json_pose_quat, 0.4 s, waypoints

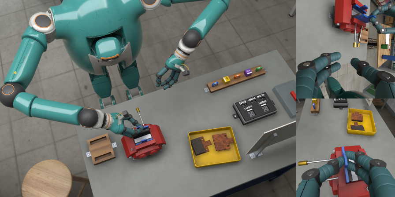R 513 6 1008, 15 72 -68, 99 -10 12, 0, tips 0 -8 144, 12 7 146, -12 7 146. L 370 162 1036, 26 -64 -72, 1 -74 67, 18, tips 0 18 145, 12 -17 146, -12 -17 147. Base. Camera 964 -56 2128, -45 11 -89, 33 94 -5
{"right": {"position": [0.513, 0.006, 1.008], "rotation": [0.226, -0.665, -0.631, -0.330], "gripper": 0.000, "thumb": [0.000, -0.008, 0.144], "index": [0.012, 0.007, 0.146], "middle": [-0.012, 0.007, 0.146]}, "left": {"position": [0.370, 0.162, 1.036], "rotation": [0.354, 0.926, 0.049, 0.120], "gripper": 0.018, "thumb": [0.000, 0.018, 0.145], "index": [0.012, -0.017, 0.146], "middle": [-0.012, -0.017, 0.147]}, "base": [0.000, 0.000, 0.000]}

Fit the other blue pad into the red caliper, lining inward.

{"right": {"position": [0.515, 0.005, 0.998], "rotation": [0.231, -0.664, -0.632, -0.327], "thumb": [0.000, 0.023, 0.123], "index": [0.012, -0.020, 0.130], "middle": [-0.012, -0.020, 0.130]}, "left": {"position": [0.371, 0.162, 1.036], "rotation": [0.355, 0.925, 0.051, 0.125], "gripper": 0.019, "thumb": [0.000, 0.019, 0.146]}}
